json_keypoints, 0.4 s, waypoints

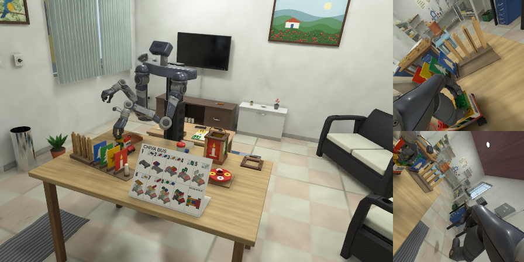R 348 -374 242, 46 -14 -88, 87 28 41, 20, tips 16 22 107, 17 72 108, 6 43 74, -10 40 66, -21 39 59. L 539 42 118, 1 -1 -100, -95 -32 -1, 26, tips 15 -25 124, 24 -65 125, 6 -66 124, -10 -43 56, -22 -42 51. Base. Camera 1657 1549 906, -75 -55 -37, -61 79 6
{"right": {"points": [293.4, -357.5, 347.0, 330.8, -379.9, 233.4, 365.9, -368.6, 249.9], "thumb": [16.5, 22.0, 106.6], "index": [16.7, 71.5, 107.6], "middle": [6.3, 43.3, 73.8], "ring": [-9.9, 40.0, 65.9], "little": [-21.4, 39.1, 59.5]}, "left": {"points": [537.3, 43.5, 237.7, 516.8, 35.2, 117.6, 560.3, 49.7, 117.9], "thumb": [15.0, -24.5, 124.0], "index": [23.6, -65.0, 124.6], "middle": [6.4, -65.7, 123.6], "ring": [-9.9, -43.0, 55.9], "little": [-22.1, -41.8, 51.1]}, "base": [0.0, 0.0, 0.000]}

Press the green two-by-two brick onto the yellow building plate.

{"right": {"points": [294.8, -357.4, 347.1, 332.1, -379.9, 233.5, 367.2, -368.4, 249.9], "index": [16.3, 71.9, 108.4], "middle": [6.3, 43.3, 73.9], "little": [-21.1, 39.1, 59.6]}, "left": {"points": [537.3, 43.5, 235.3, 510.4, 33.7, 115.4, 564.2, 51.6, 115.2], "thumb": [14.8, -17.4, 123.8], "index": [23.6, -72.9, 125.1], "middle": [6.5, -73.4, 123.8], "ring": [-9.9, -42.6, 56.8], "little": [-21.7, -41.9, 51.1]}, "base": [-0.1, 0.0, 0.000]}
